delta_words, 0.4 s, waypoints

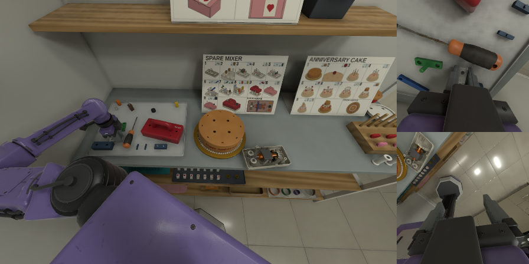R 424 252 13, 0 100 0, 86 0 -52, 94. L -399 609 388, 0 100 0, 16 0 -99, 21. Base. Head 31 55. Camera 627, 0 82 57, 100 0 0

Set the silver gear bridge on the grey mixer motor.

R right 0 L right 13 up 57 near 3 cw 3 close 21 B500500500 E499500
